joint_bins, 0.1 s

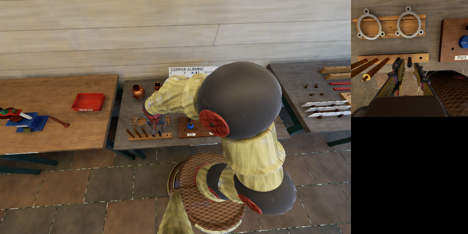R joints -41 -4 36 112 0 35 41, 345 277 131, 1 1 -100, 0 -100 -1, 26. Torso joints 120. Base. Camera 38 190 872, 47 -3 -88, -6 -100 0

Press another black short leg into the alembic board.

128 131 131 127 128 122 128 51 128 128 128 128
